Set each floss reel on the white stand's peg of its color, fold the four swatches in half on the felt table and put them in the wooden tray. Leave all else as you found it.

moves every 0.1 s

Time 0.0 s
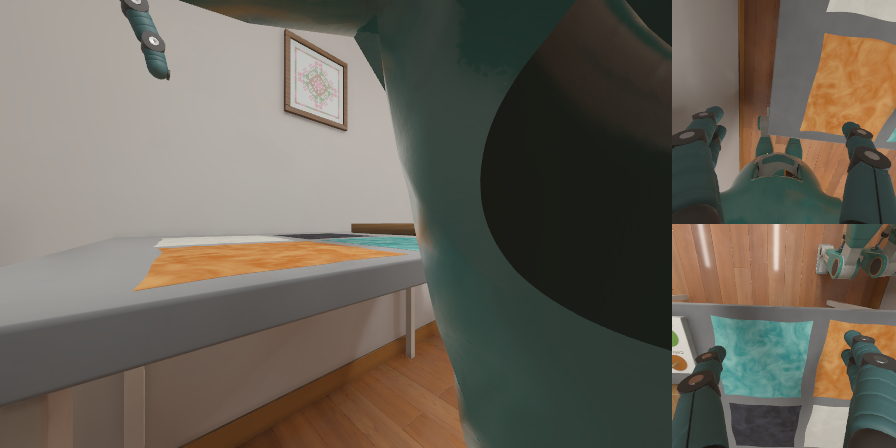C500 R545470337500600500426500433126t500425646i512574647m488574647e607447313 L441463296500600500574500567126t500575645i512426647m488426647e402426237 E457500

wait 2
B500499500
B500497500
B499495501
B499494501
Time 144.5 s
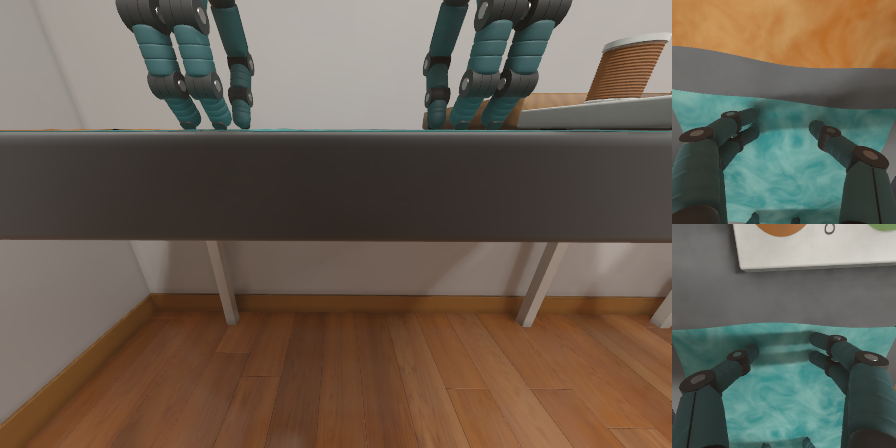C523 R525496303500600500500500400055t500464645i512536646m488535646e599435298 L475497303500600500500500600055t500537645i512465646m488465646e401438298 E500523

R500503499500500500500t500499500 L500503500
Lm500499500
Rm500501501
Ri500501501 L500502500
hold
Ri500502501m500502501 Li500499501
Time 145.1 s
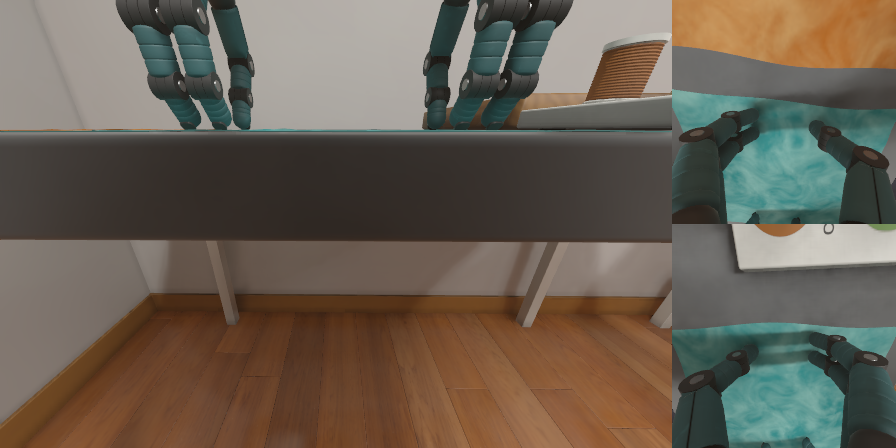C523 R525496303500600500500500400055t500463645i512535646m488535646e599435298 L475497303500600499500501600055t500537645i512465646m488465646e401438298 E500523

hold
Li500498501m500498501
R500502500t500505500i500495500m500496500 Lt500495500i500505500m500504500
Rm500495500 Lm500505500
Lt500495500
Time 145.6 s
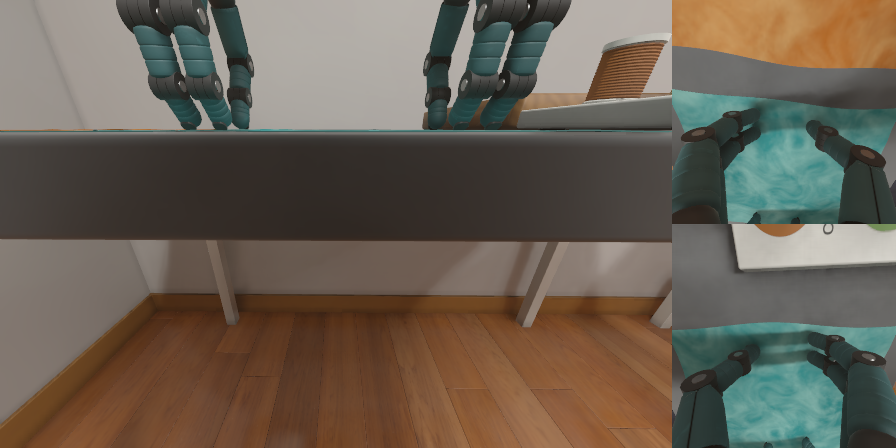C523 R525495303500600500500500400051t500465645i512533647m488533647e599435298 L475497303500600499500501600049t500533645i512466646m488466646e401438299 E500523

Rt500505500i500495500m500495500 Lt500495500i500505500m500505500
R500503501t500505500i500495500m500495500 Lt500495500
Rt500505500i500495500m500495500 Lt500495500i500505500m500505500
Rt500505500i500494500m500495500 Lt500495500m500505500
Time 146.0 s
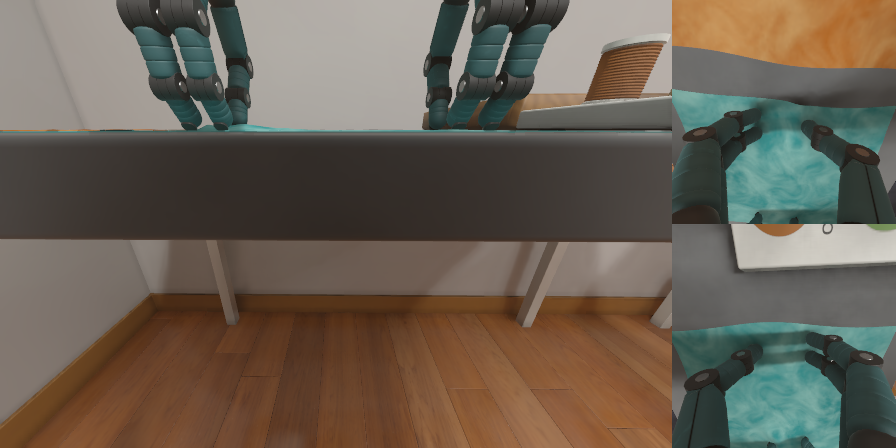C523 R525495303500600500500500400046t500468646i512531647m488531647e599435298 L475497303500600499500501600042t500527645i512467647m488468647e401438299 E500523

R500502501t500505500m500495500 L500503502t500495500i500505500m500505500
Rt500506500i500494500m500495500 Lt500495500m500505500
Rt500506500i500494500m500495500 L500502502t500495500i500501500
Rt500506500i500494500m500495500 Lt500495500m500501500
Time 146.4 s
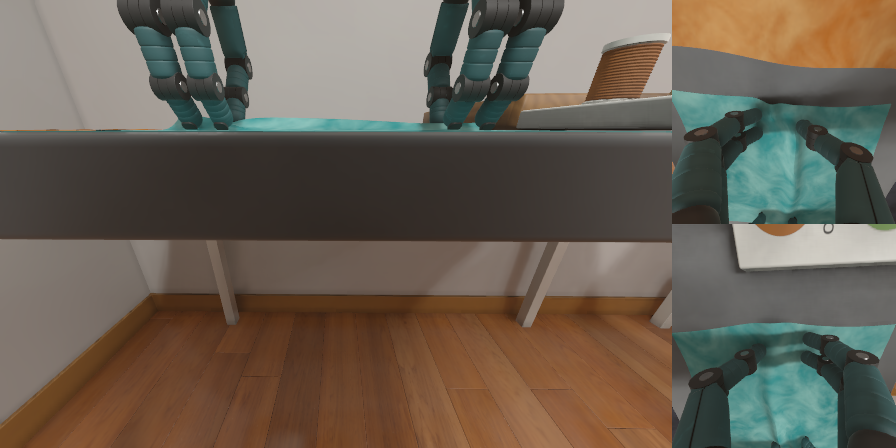C523 R525495303500600500500500400039t500471646i512529647m488526647e599435298 L475497303500600499500501600037t500522645i512468647m488468647e401438299 E500523

R501503500t500506500i500494500m500494500 Lt500495500
Rt500507499i500498499m500495500 Lt500495500m500501500
Rt500507499m500495500 Lt500495500m500501500
Rt500507499m500495500 Lt500495500i500501500
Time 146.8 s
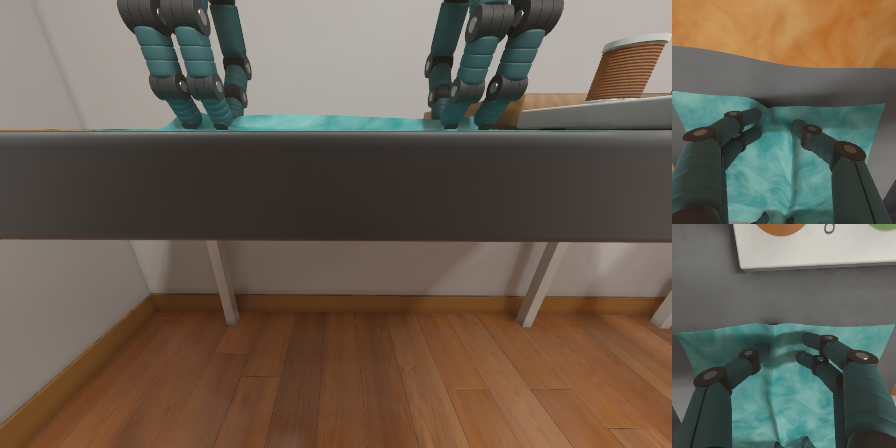C523 R525495303500600501500501400031t500476646i512527647m488521647e599435298 L476497303500600499500501600031t500515645i512467647m488467647e401438299 E500523

R500502500t500501500m500494500 Lt500495500m500501500
Lt500495500i500501500
Rm500497499 Lt500495500
Rt500509497i500494499m500493497 Lt500495500
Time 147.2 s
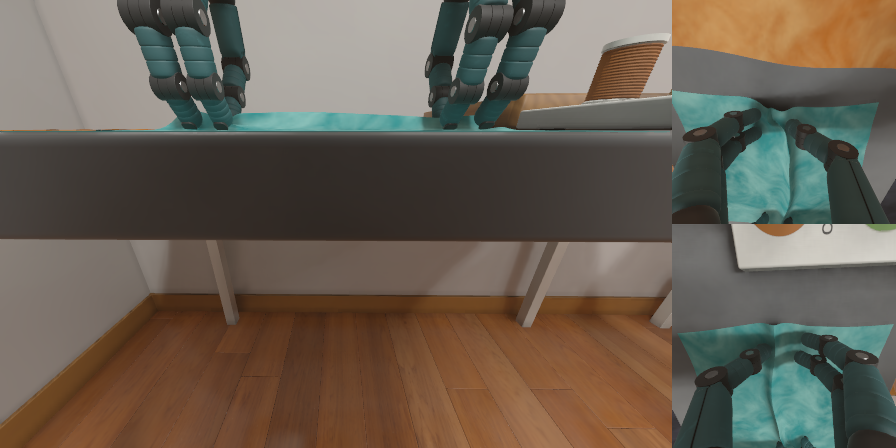C523 R525495303500600500500500400028t500478646i512526646m488518647e599435298 L475497303500600499500501600025t500510646i512467647m488467647e401438299 E500523

R501503501t500518494i500488497m500487495 Lt500495500
Rt500522491i500484495m500485494 Lt500495500m500501500
Rt500517493i500486496m500488496 Lt500494500i500501500
Rt500510496i500490497m500491497 Lt500498500
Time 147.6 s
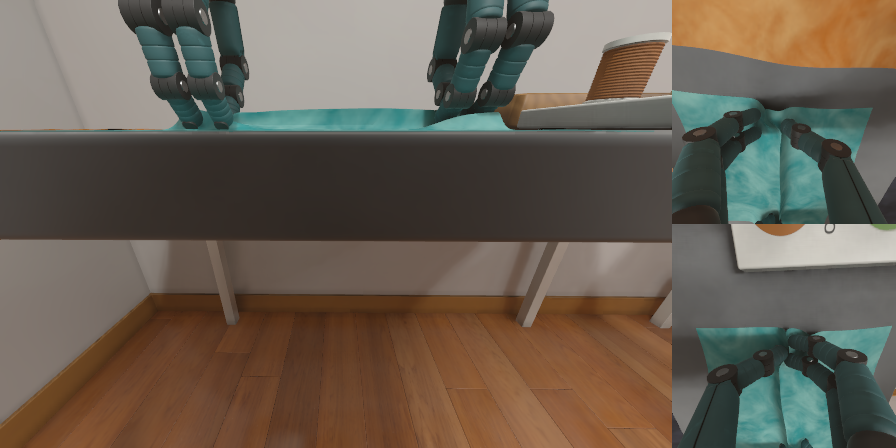C523 R525496303500600500500500400000t500495640i512512642m488507643e599436298 L476497303500600500500500600021t500504646i512467647m488467647e401438298 E500523

R500501500t500509497m500490497 Lt500492496i500508499m500508499
R500502500i500494499 Lt500485491i500515497m500515497
R500503500t500510496m500489496 Lt500481488i500519496m500519496
R500504500i500493498m500488496 Lt500486491i500516496m500514496
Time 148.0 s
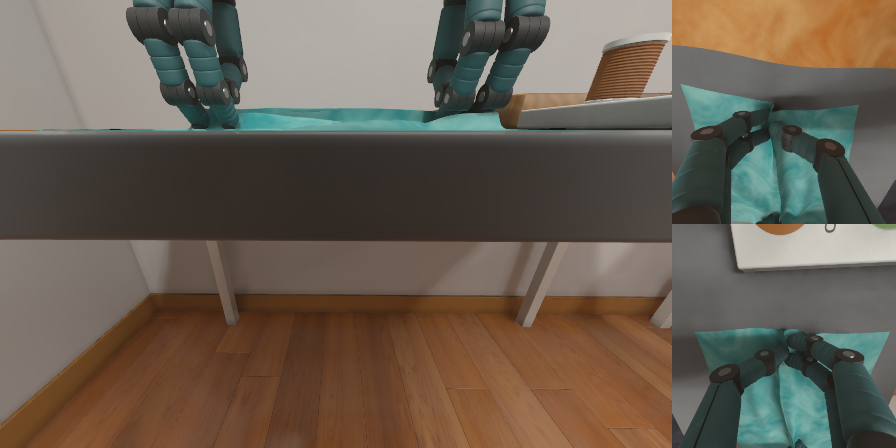C523 R525496303500600500500500400000t500496641i512511643m488507644e600436298 L476498303500600500500500600000t500493640i512477645m488479645e401438299 E500523

R500503500t500510495 L500501500t500489494m500510497
Rt500511495i500492498 L500502500i500511497
Ri500492497m500487495 Li500512497m500510497
R500502500 Lm500511497
Rt500512494i500492497 L500503500
hold
Ri500491497 L500502500i500513497m500512497
hold
Rm500486495
hold
Ri500491496
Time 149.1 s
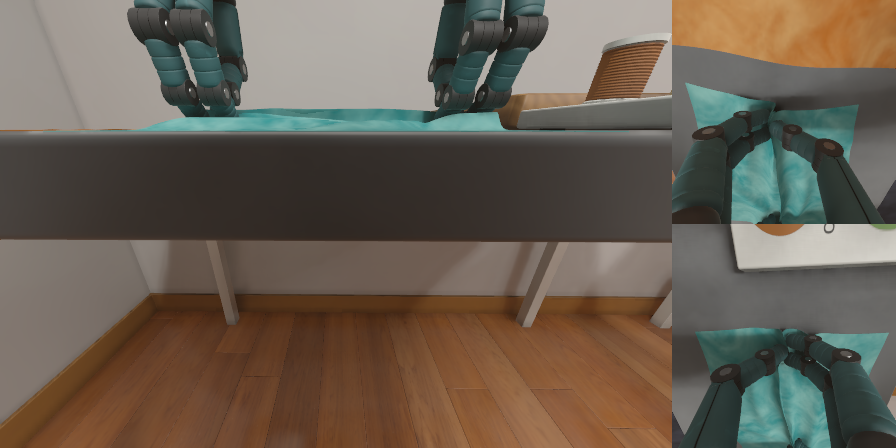C523 R525496303500600500500500400000t500495642i512510644m488506645e600436298 L476497303500600500500500600000t500493641i512477645m488479645e401438299 E500523

Rt500513493m500486494
hold
hold
hold
R500502501
hold
hold
R500503500
hold
R500502500
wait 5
R500503500 L500502500
hold
hold
R500500500 L500499500
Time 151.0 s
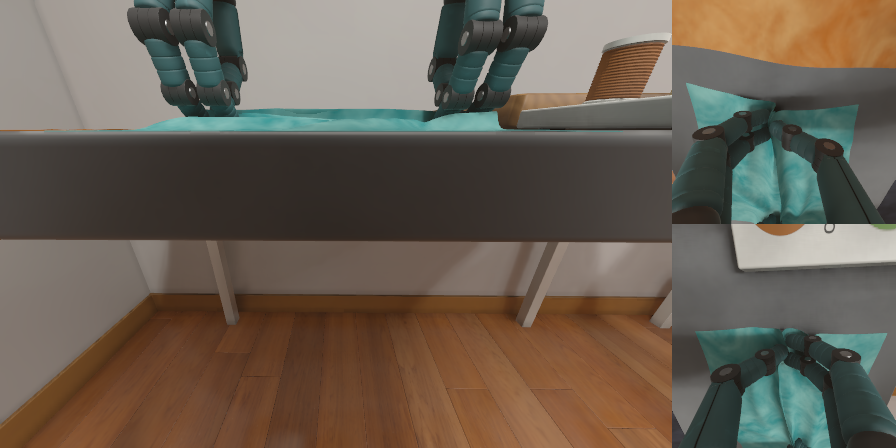C523 R525496303500600500500500400000t500495642i512510644m488506645e600436298 L476497303500600500500500600000t500493641i512477645m488479645e401438299 E500523

R500498500 L500497500
R500494500 L500493500i500513496m500512496
R500490499 L500489499
R500486499 L500486499
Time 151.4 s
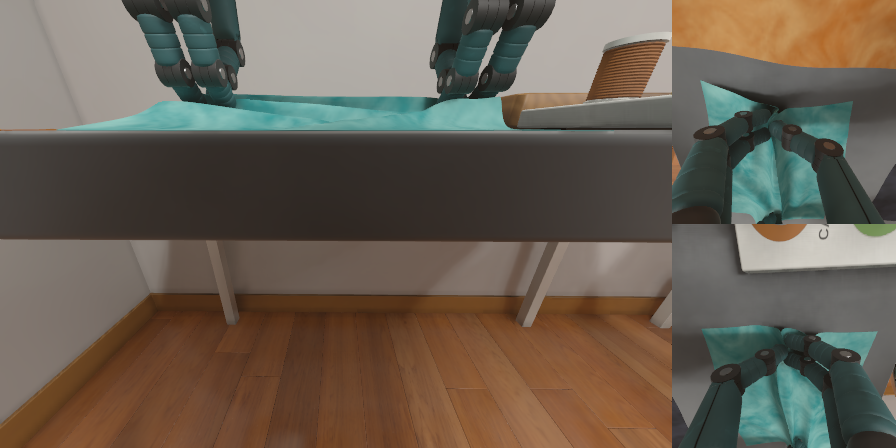C523 R525493303500600500500500400000t500495642i512509644m488506645e599435298 L476495303500600500500500600000t500493641i512478646m488479645e401437298 E500523

R500484499t500514493 L500484499
R500482499 L499482499
R500481499 L499481498
R500480499m500485493 L500480498
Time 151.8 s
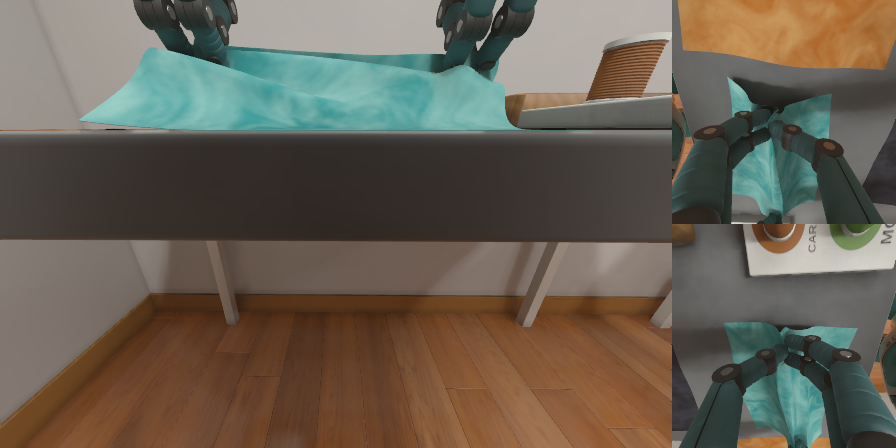C523 R525484302500600500500500400000t500496642i512509644m488507646e599432296 L475486302500600500500500600000t500493641i512478646m488479645e401434297 E500523

R500481499 L500480499
R500481500 L500480499500501500500
R500480499i500491496 L500481499
R500480499 L500481498
